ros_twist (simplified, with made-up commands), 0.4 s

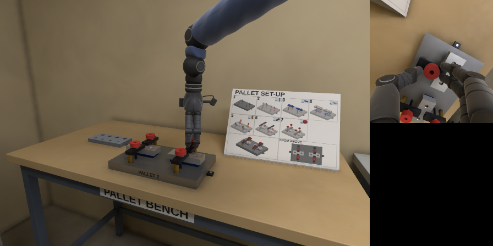R 608 -491 962, 0 1 -100, -99 -10 0, 40, tips 0 -32 177, 15 30 178, -15 31 178. Base. Camera -187 -543 1239, 96 10 -26, 10 -99 1

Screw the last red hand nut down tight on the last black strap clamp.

twist: {linear: {x: 0.000, y: 0.003, z: 0.000}, angular: {x: 0.01, y: -0.01, z: 1.83}}
gripper: {position: 0.040}
thumb: {thumb_x: 0.000, thumb_y: 0.000, thumb_z: 0.000}
index: {index_x: 0.000, index_y: 0.000, index_z: 0.000}
middle: {middle_x: 0.000, middle_y: 0.000, middle_z: 0.000}
cmd_vel: {linear: {x: 0.000, y: 0.000}, angular: {z: 0.000}}
